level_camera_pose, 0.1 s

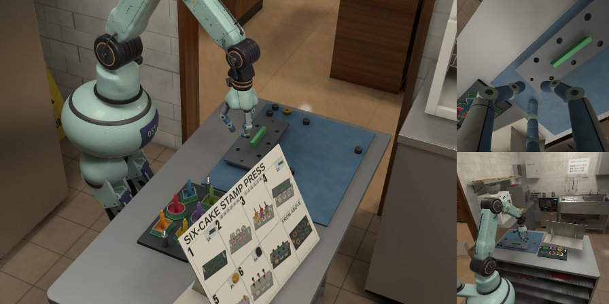R 56 1075 1518, 0 100 -1, 99 0 -12, 31, tips 0 -23 146, 20 12 146, -20 12 146. Base. Camera 1211, 1 61 79, 100 -2 0
R514769630500600499599500488031t500500500i500500500m500500500 B500500500

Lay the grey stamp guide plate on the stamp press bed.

R520770636500600500596500473031
